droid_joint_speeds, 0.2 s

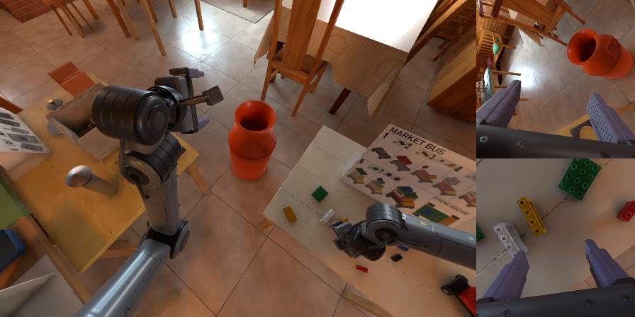R joints 60 78 -101 134 -71 -43 33, 235 -382 77, 8 -21 -97, -94 -35 0, 80. L joints 36 -9 -17 126 6 -110 101, 540 73 481, 74 -27 -61, -64 -2 -77, 94. Torso joints 426. Base. Camera 222 -3 798, 44 -2 -90, -5 -100 0

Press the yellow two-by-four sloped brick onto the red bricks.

[0.49, -1.12, -0.36, -0.16, -0.78, 0.07, 1.40, 0.15, 0.00, 0.00, 0.00, 0.00, 0.00, 0.00, 0.00, 0.00, 0.000, 0.000, 0.000, 0.00]
